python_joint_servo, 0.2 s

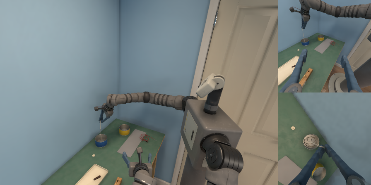R joints 79 35 -71 86 90 -115 -141, 700 -264 210, 43 -22 -88, 58 -68 45, 1. L joints 16 38 1 131 -110 98 -67, 399 124 270, 12 -91 -40, -99 -10 -8, 124. Camera 404 704 887, 1 -92 -39, -100 -3 6
right.servo_j([1.376, 0.619, -1.232, 1.496, 1.572, -1.999, -2.468])
right.gripper.move(0.001)
left.servo_j([0.282, 0.663, 0.009, 2.282, -1.917, 1.713, -1.175])
left.gripper.move(0.124)

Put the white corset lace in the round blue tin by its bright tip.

right.servo_j([1.310, 0.617, -1.240, 1.482, 1.496, -1.921, -2.499])
right.gripper.move(0.000)
